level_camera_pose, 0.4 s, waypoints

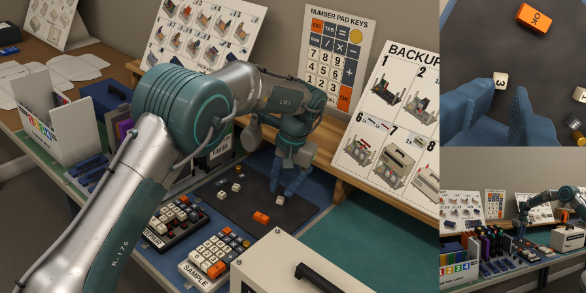R 139 656 784, -13 99 8, -87 -15 46, 21. Base. Camera 699, 0 57 82, 100 0 0
R535664446487599508413485546021 B500500500

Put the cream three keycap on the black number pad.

R535665447489599505409488540021
